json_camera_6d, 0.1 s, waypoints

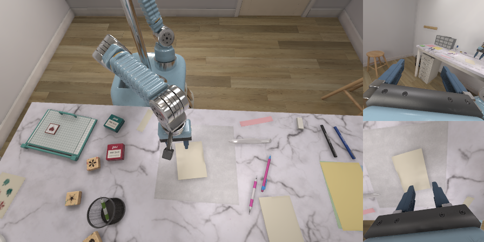R -11 82 581, 8 54 84, -100 7 5, 45. L 162 -731 847, 62 72 -30, -78 58 -23, 94. Camera 651, -4 -44 -90
{"right": {"position": [-0.011, 0.082, 0.581], "rotation": [0.037, 0.839, -0.543, -0.996, 0.073, 0.046], "gripper": 0.045}, "left": {"position": [0.162, -0.731, 0.847], "rotation": [-0.009, -0.376, -0.926, -0.781, 0.581, -0.228], "gripper": 0.094}}

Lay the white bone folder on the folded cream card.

{"right": {"position": [0.013, 0.074, 0.576], "rotation": [-0.377, 0.828, -0.414, -0.911, -0.253, 0.325], "gripper": 0.057}, "left": {"position": [0.162, -0.731, 0.847], "rotation": [-0.010, -0.376, -0.926, -0.781, 0.581, -0.228], "gripper": 0.094}}
